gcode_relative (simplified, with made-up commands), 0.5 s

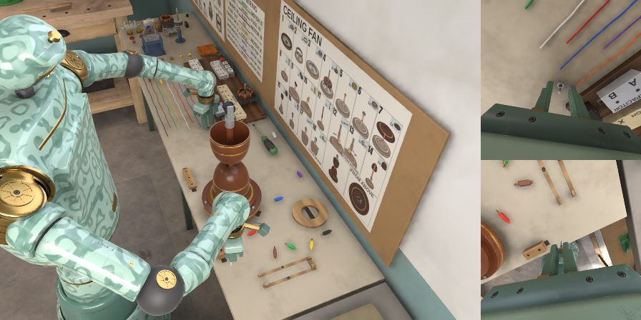R 463 -133 103, 0 1 -100, 0 -100 -1, 10. L 430 551 26, 0 -1 -100, 66 75 -1, 30. Base. Camera 416 -781 1103, 8 71 -70, 99 -11 -1

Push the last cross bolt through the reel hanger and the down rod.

T1 G91 G1 X0.0 Y0.0 Z0.0 A0.0 B0.0 C0.0 S0.1
T2 G91 G1 X0.1 Y-0.7 Z-6.8
